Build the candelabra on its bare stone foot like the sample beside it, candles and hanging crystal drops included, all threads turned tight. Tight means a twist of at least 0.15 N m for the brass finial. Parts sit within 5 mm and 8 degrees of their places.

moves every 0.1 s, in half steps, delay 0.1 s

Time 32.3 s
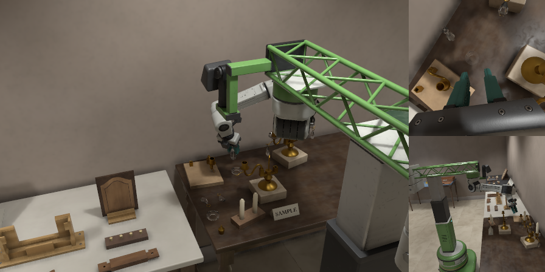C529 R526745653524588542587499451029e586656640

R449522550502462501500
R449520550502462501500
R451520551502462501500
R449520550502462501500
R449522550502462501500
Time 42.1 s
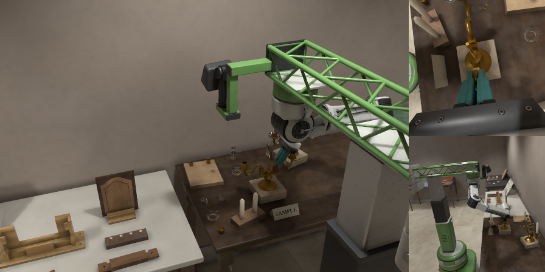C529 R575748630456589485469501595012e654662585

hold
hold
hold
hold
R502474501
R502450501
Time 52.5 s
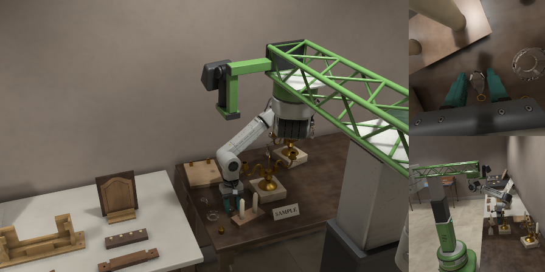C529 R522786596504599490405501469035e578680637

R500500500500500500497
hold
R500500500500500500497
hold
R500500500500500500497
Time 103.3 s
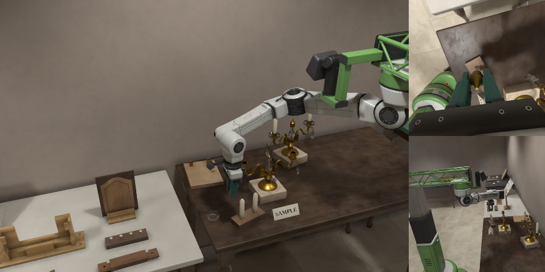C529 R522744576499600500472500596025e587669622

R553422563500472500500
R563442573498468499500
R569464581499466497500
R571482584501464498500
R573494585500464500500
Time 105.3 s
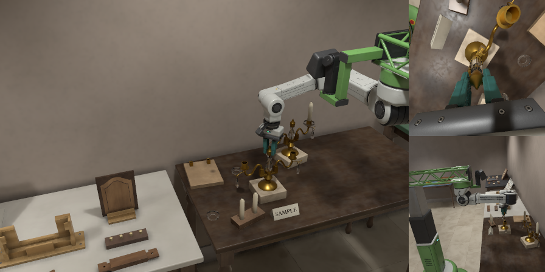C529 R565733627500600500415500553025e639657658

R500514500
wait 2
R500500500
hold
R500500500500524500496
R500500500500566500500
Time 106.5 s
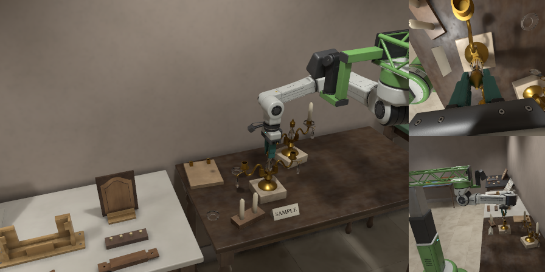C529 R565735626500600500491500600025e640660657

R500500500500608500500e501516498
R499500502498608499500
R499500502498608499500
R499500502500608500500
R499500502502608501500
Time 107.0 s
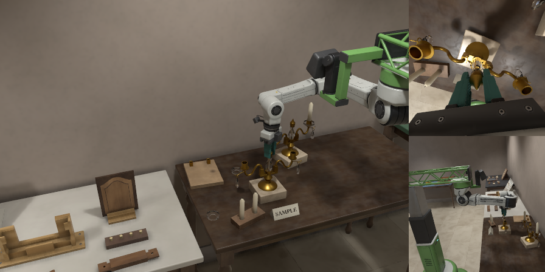C529 R565735626500600499572500569025e640663657

R499500502502608501500
R499500502500608500500e504522497
R499500502500608500500
R499500502500608500500
R500500500500608500500
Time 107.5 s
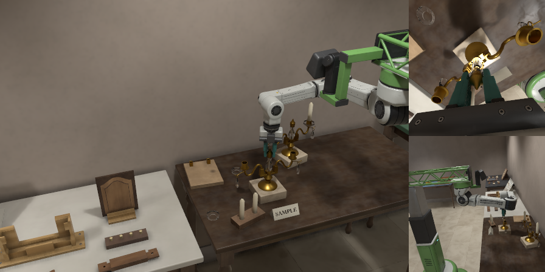C529 R564735626500600500597500477025e641668657

R500500500500608500500
R500500500500584500500
R500500500500540500500
R500500500500510500500
hold
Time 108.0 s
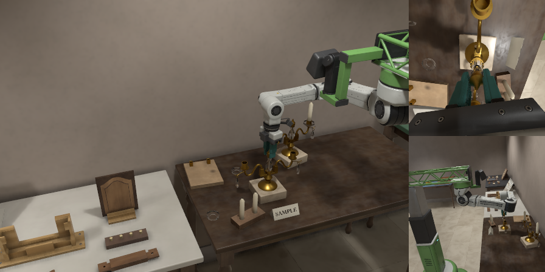C529 R564735626500600500553500415025e641671656

hold
R500500500500500500510
R500500500500500500509
hold
hold
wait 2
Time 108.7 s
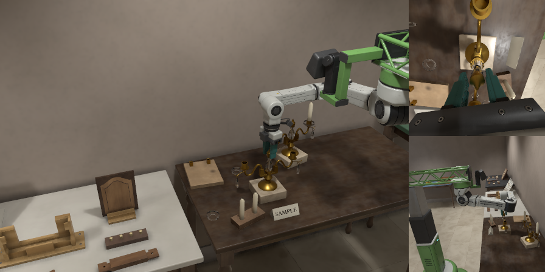C529 R564735626500600500552500415034e641671656

R500500500500476500500
R500498500500432500500
R500498500500400500500
R500500500500390500500
R501500498500390500500
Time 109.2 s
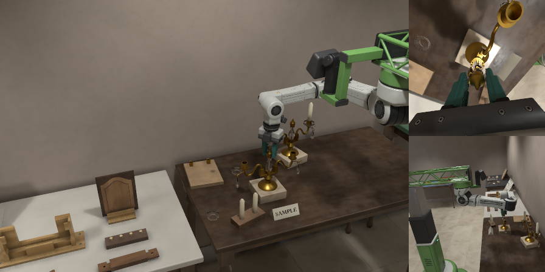C529 R564735627500600500588500453034e641669656

R501498498500390500500
R500498500500388500500
R500500500500388500500
R500500500499390502500
R500500500500390500500
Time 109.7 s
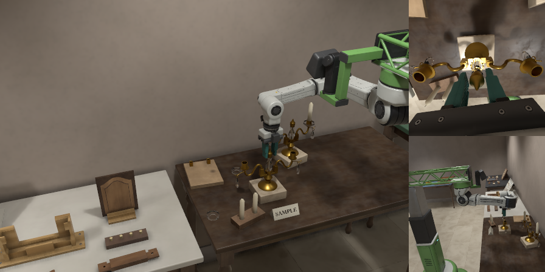C529 R564735626500600500586500552034e640664657

R500498500502388501500e502494501
R501498498502388501500
R502500501500390500500
R500500500500390500500
R500500500500388500500
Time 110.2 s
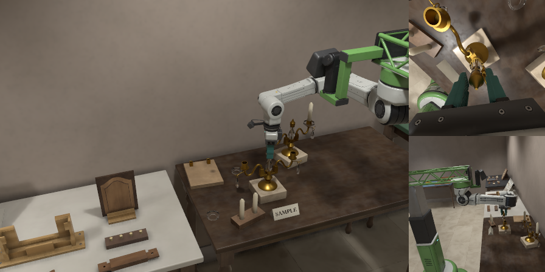C529 R564735627500600500500500600034e640661657

R500498500500388500500
R500498500500390500500
R500500500500390500500
R501500498500388500500
R500498500500388500500
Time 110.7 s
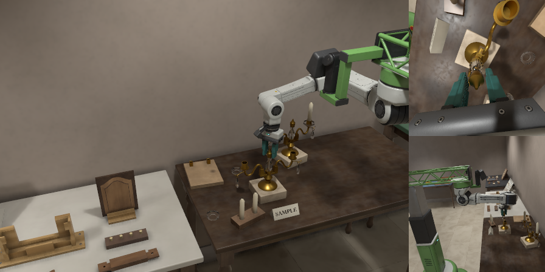C529 R564735627500600500414500551034e639658657

R500498500500390500500e502500501
R500500500500390500500
R501500498500388500500
R500498500502388501500
R500500500502390501500
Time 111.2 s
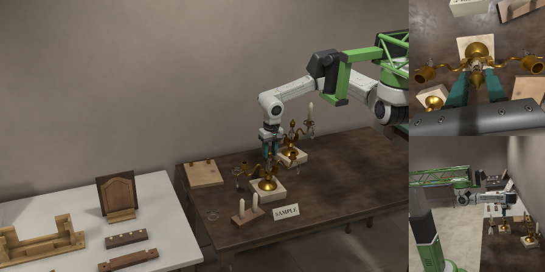C529 R565735626500600500412500452034e639656657

R500500500500390500500
R501500498500388500500
R500498500500388500500
R500498500500414500500
R500500500500458500500
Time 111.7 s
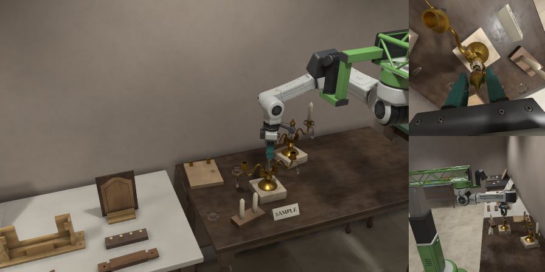C529 R564735627499600500494500400034e638654657

hold
hold
R500498500500500500465
hold
hold
hold
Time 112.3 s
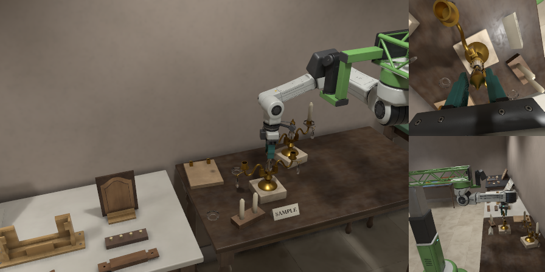C529 R565735626500600499505499400026e638654657

R500500500
hold
R500500500502526501500
R500500500500570500500
R500500500500600500500
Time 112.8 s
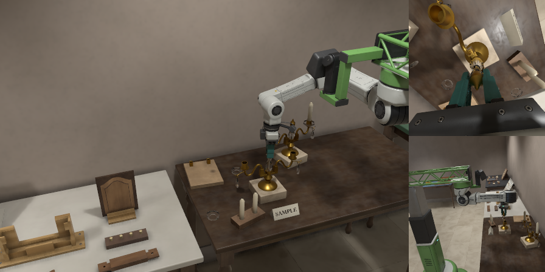C529 R565735626499600500490500400025e638654657

R500500500500610500500e498508499
R500500500500612500500
R500500500500612500500
R499500502500610500500
R499500502498610499500e504516500
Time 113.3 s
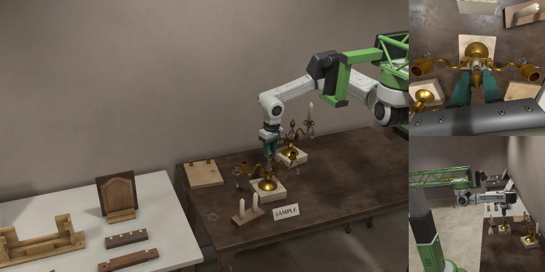C529 R564735626499600500410500456025e638655657

R499500502498612499500
R500500500500612500500
R502500501500612500500
R502500501500612500500
R502500501500612500500
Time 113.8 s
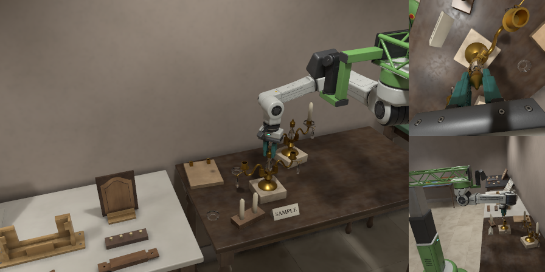C529 R564735626499600500422500563025e639658657

R500498500500612500500
R500498500500612500500
R500498500500612500500
R502498501498612499500e503514499
R502498501498612499500
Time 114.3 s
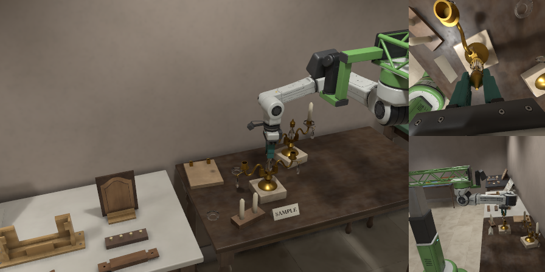C529 R564735626499600500505500600025e639660657

R502498501500612500500
R500498500500612500500
R500498500500612500500e507520499
R500498500500612500500
R500498500500610500500
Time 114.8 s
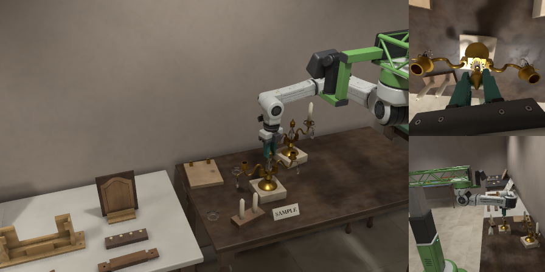C529 R564735626500600500588500547025e640664657

R500498500499610502500
R500498500499612502500
R500498500500612500500
R500498500500612500500
R500498500499612502500
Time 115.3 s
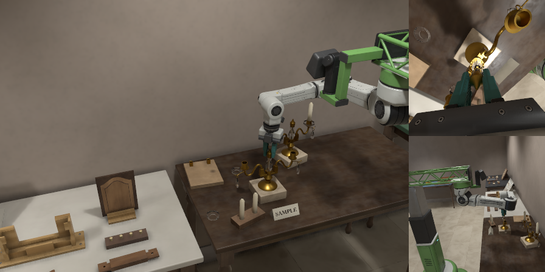C529 R565735626500600500586500448025e641668657

R500498500499586502500
R500498500500542500500
R500498500500512500500
hold
hold
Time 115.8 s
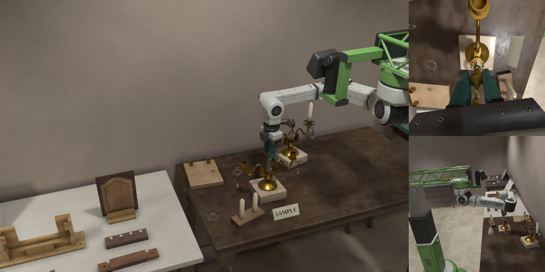C529 R565735626500600500550500413025e642671656

R500498500500500500510
R500498500500500500509
hold
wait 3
R500500500500474500500
R500500500500430500500
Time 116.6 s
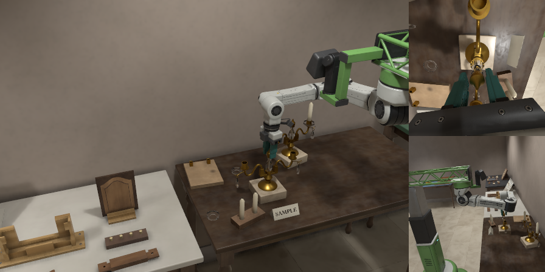C529 R564735626499600500552500414034e642671656

R500500500500400500500
R501500498500390500500
R501498498500390500500
R500498500500388500500
R500500500502388501500
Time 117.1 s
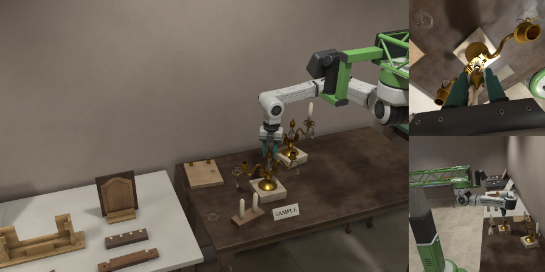C529 R564735626500600500600500490034e641666657

R500500500502388501500
R501498498500388500500e496490500
R500498500500388500500
R500500500500390500500
R500500500500390500500
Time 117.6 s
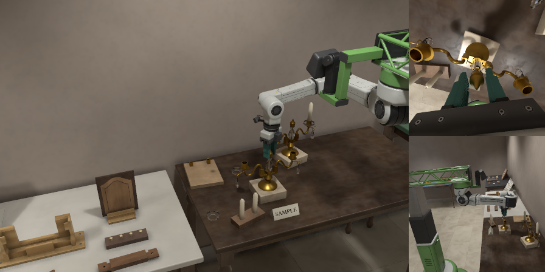C529 R564735626499600500559500581034e640663657

R501500498500388500500
R502498501502388501500
R500498500502388501500
R500500500500388500500
R500500500500388500500e500500500
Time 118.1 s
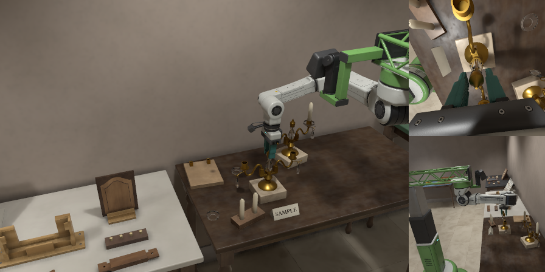C529 R564735626500600500460500592034e639659657

R500498500500390500500
R501498498500390500500
R501500498500388500500
R500500500500388500500
R500500500500388500500
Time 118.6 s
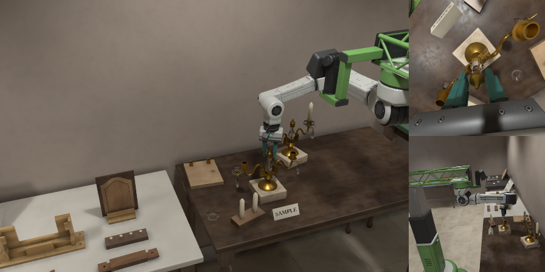C529 R565735626500600500401500513034e639657657

R500498500500388500500
R500498500502388501500
R500500500502388501500
R501500498500388500500
R500500500500390500500
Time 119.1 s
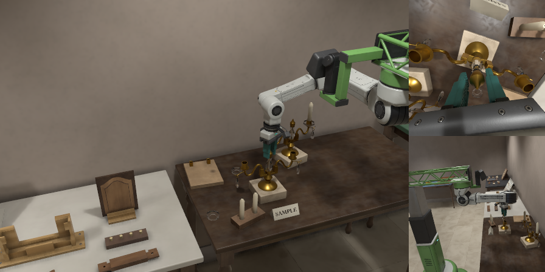C529 R565735626499600500447500415034e638655657

R500498500500390500500
R500498500500412500500
R500500500500456500500
hold
hold
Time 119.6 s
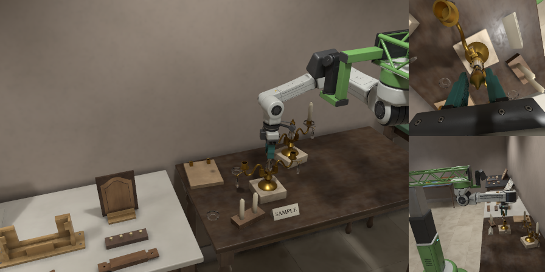C529 R564735627500600499505499400034e638654657

R501498498502500501466
hold
hold
hold
hold
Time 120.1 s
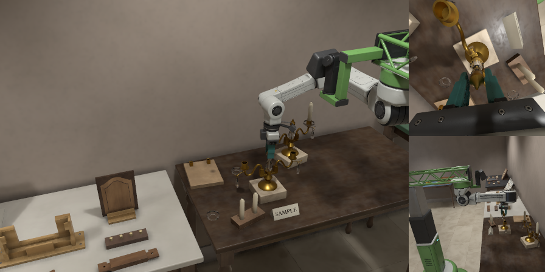C529 R565735626499600500505500400026e638654657

hold
R500500500500526500500
R500500500498570499500e498508499
R500500500498600499500
R500500500500610500500
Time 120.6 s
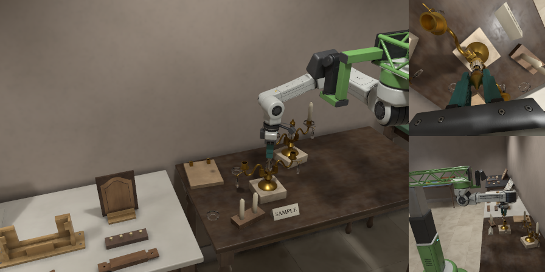C529 R565735626500600500462500407025e638654657

R499500502500612500500e506512501
R499500502500612500500
R499500502500612500500
R499500502500612500500
R499500502499610502500
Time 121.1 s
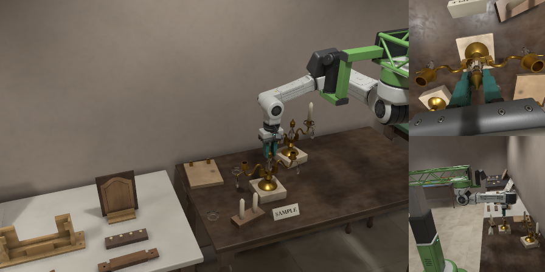C529 R564735626500600500403500475025e638656657

R499500502500610500500
R501500503500612500500
R501500503500612500500
R502498501500612500500
R502498501500612500500
